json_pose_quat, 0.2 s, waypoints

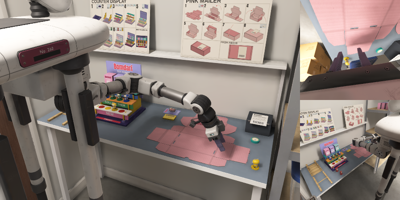R 591 -481 78, 22 -40 -89, 97 22 14, 45. Base. Camera -387 -659 737, 80 43 -41, 46 -89 -4
{"arm": {"position": [0.591, -0.481, 0.078], "rotation": [0.218, 0.617, 0.751, -0.088], "gripper": 0.045}, "base": [0.000, 0.000, 0.000]}

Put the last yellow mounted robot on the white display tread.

{"arm": {"position": [0.585, -0.538, 0.073], "rotation": [0.238, 0.553, 0.790, -0.116]}}
